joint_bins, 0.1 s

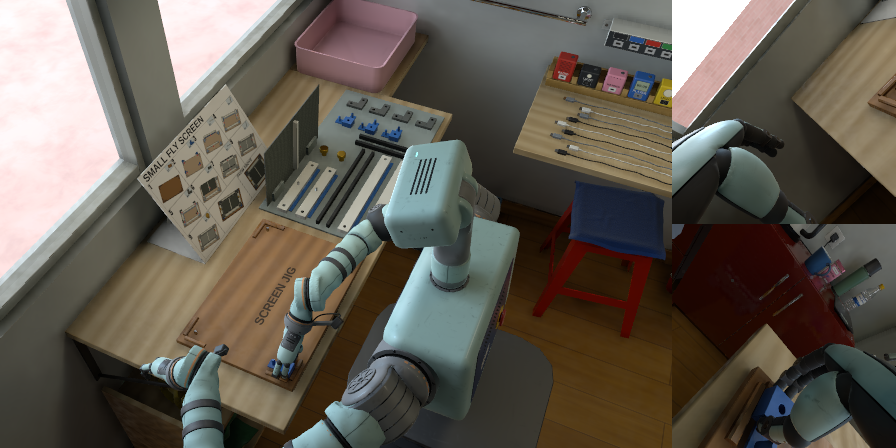R joints 45 24 -65 108 62 -70 13, 332 73 37, 11 1 -99, 7 100 2, 27, tips 13 19 104, 18 58 105, 3 59 105. L joints 44 65 -49 114 55 -76 85, 516 253 130, 10 -1 -99, -99 0 -10, 81, tips 13 10 103, 18 -89 104, 3 -90 105. Torso joints 287. Base. Camera -85 700 1384, 28 -60 -75, -91 -42 0

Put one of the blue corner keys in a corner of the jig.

128 128 128 127 127 129 127 39 128 128 128 128 128 128 128 128 128 128 128 128 128 128 128 128 255 128 128 128 128 128 128 128 128 128 128 128 128 128
